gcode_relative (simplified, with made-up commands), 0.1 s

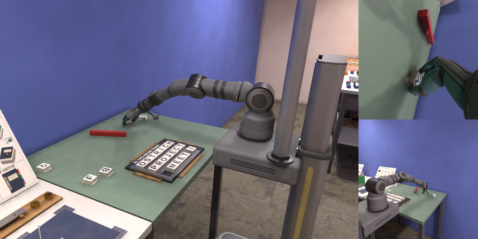R 740 -60 14, 59 -31 -75, 47 88 0, 19, tips 13 17 104, 13 60 105, 6 36 61. Base. Camera -138 1114 587, 41 -84 -35, -89 -45 3

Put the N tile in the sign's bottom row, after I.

G91 G1 X-5.1 Y1.1 Z8.7 A0.0 B0.0 C-1.8 S2.9
